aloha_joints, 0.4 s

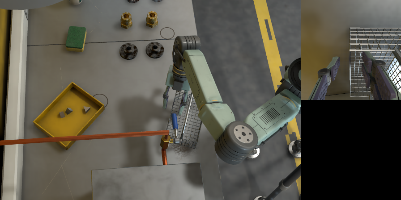R joints -44 110 86 126 83 104 29, 616 -44 45, 14 40 -91, -94 33 0, 44. Torso joints 567. Camera 828 637 1475, -8 -44 -89, -99 9 5
[-0.760, 1.915, 1.503, 2.193, 1.454, 1.809, 0.500, 0.37, 0.567]

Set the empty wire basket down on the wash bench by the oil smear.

[-0.731, 1.960, 1.436, 2.145, 1.379, 1.851, 0.510, 0.37, 0.567]
